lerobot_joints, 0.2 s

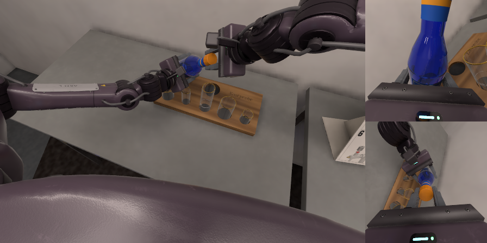R joints 118 40 -109 118 -42 -7 -121, 528 4 277, 50 49 -71, 75 17 64, 32. L joints 68 52 -101 108 18 -24 -154, 616 66 167, 83 -50 -24, -51 -50 -70, 69. Torso joints 780. Base. Head 10 60. Camera 123 12 614, 49 9 -87, 17 -98 0
{"right_j1.pos": 117.7, "right_j2.pos": 39.7, "right_j3.pos": -109.1, "right_j4.pos": 117.7, "right_j5.pos": -42.4, "right_j6.pos": -7.2, "right_j7.pos": -120.9, "right_grip.pos": 29, "left_j1.pos": 67.9, "left_j2.pos": 52.3, "left_j3.pos": -101.0, "left_j4.pos": 107.6, "left_j5.pos": 18.1, "left_j6.pos": -24.2, "left_j7.pos": -153.8, "left_grip.pos": 63, "t1.pos": 780.2, "forward.pos": 0.0, "left.pos": 0.0, "turn_left.pos": 0.0, "pan.pos": 10.0, "tilt.pos": 60.1}

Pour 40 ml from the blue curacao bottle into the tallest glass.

{"right_j1.pos": 118.6, "right_j2.pos": 40.4, "right_j3.pos": -109.5, "right_j4.pos": 118.3, "right_j5.pos": -42.2, "right_j6.pos": -6.5, "right_j7.pos": -125.5, "right_grip.pos": 0, "left_j1.pos": 68.0, "left_j2.pos": 52.3, "left_j3.pos": -101.1, "left_j4.pos": 107.9, "left_j5.pos": 18.3, "left_j6.pos": -24.7, "left_j7.pos": -154.5, "left_grip.pos": 48, "t1.pos": 780.4, "forward.pos": 0.0, "left.pos": 0.1, "turn_left.pos": 0.0, "pan.pos": 10.0, "tilt.pos": 60.1}
